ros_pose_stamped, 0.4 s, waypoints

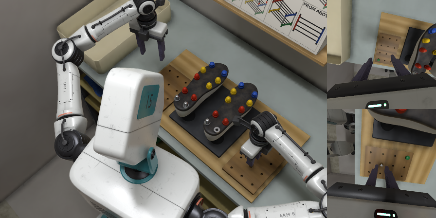R 379 -230 84, 0 0 -100, 97 -24 0, 25. L 528 269 221, 0 0 -100, 10 -99 0, 70. Base. Camera -190 -328 1344, 40 33 -85, 52 -85 -8
right_pose: {position: {x: 0.3791, y: -0.2296, z: 0.0841}, orientation: {x: -0.788, y: -0.616, z: 0.001, w: 0.002}}
right_gripper: {position: 0.0248}
left_pose: {position: {x: 0.5283, y: 0.2686, z: 0.2213}, orientation: {x: -0.999, y: -0.051, z: 0.001, w: 0.002}}
left_gripper: {position: 0.0700}
base: {forward: 0.0000, left: 0.0000, turn_left: 0.000}

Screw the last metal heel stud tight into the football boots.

right_pose: {position: {x: 0.3792, y: -0.2293, z: 0.0369}, orientation: {x: -0.788, y: -0.616, z: 0.000, w: 0.001}}
left_pose: {position: {x: 0.5284, y: 0.2685, z: 0.2213}, orientation: {x: -0.999, y: -0.051, z: 0.001, w: 0.002}}
